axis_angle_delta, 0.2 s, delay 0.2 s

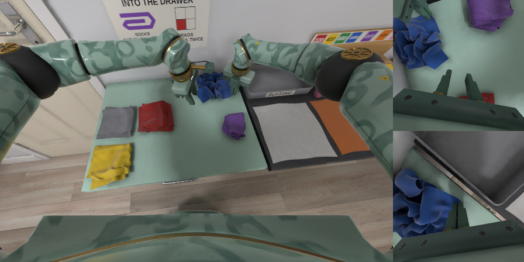R 656 -170 774, 8 -5 -100, -51 -86 0, 2. L 559 12 844, 12 -24 -96, -95 27 -18, 33. Base. Head 0 60. Camera 168 0 1272, 50 0 -87, 0 -100 0

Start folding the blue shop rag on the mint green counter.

right position: -0.4 -0.6 1.9; rotation: 0.81 0.07 -0.59 13.0; gripper: 0.0
left position: 0.1 0.0 -0.1
base: 0.0 0.0 0.0
head: 0.0 0.1
